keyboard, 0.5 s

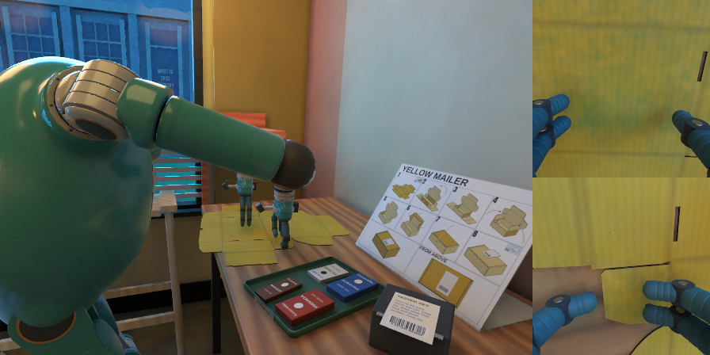R 55 381 882, -3 99 14, -17 -14 98, 39, tips 0 -30 134, 12 26 129, -12 26 129. L -72 365 1067, 0 100 1, -15 -1 99, 99, tips 0 59 145, 12 -57 147, -12 -57 147. Base. Camera 401, 1 20 98, 100 -3 0

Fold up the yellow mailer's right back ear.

R> f1 thumb 0 6 -4 index 0 1 0 middle 0 1 0 L> f1
